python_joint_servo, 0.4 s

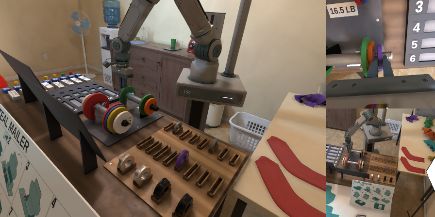R joints 38 39 -36 120 41 35 -77, 224 -396 101, 0 1 -100, -45 -89 -1, 10. Torso joints 559. Base. Camera 1057 -20 471, -87 -16 -47, -22 97 7
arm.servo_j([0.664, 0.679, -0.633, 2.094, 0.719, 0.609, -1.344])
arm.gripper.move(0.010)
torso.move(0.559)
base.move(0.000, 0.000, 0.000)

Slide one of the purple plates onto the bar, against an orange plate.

arm.servo_j([0.661, 0.677, -0.637, 2.092, 0.715, 0.614, -1.340])
arm.gripper.move(0.025)
